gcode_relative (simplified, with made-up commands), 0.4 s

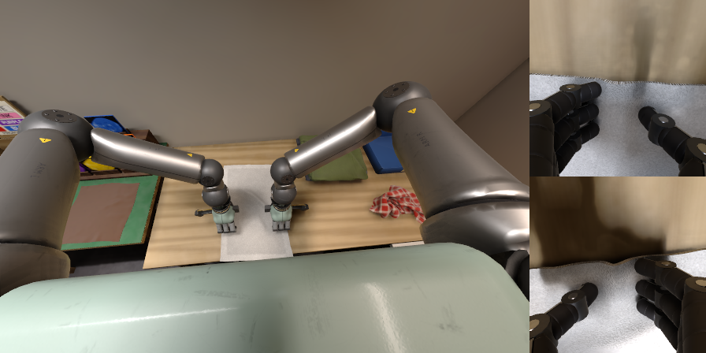R 347 -84 780, -3 -1 -100, -100 1 3, 37, tips 0 -29 145, 23 25 147, 0 25 147, -23 26 146. L 356 119 781, -4 1 -100, 100 -1 -4, 39, tips 0 30 145, 23 -25 147, 0 -26 146, -23 -25 146. Base. Head -5 58. Camera 123 -6 1483, 52 -5 -85, -9 -100 0

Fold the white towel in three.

T1 G91 G1 X0.0 Y0.0 Z0.0 A0.0 B0.0 C0.0 S23.0
T1 M100 (thumb) 0.0 3.9 0.0
T1 M100 (index) 0.0 -5.2 0.0
T1 M100 (middle) 0.0 -5.1 0.0
T1 M100 (ring) 0.0 -5.5 0.0
T2 G91 G1 X0.0 Y0.0 Z-0.3 A0.0 B0.0 C0.0 S27.8
T2 M100 (thumb) 0.0 -1.5 0.0
T2 M100 (index) 0.0 5.4 0.0
T2 M100 (middle) 0.0 4.4 0.0
T2 M100 (ring) 0.0 6.0 0.0
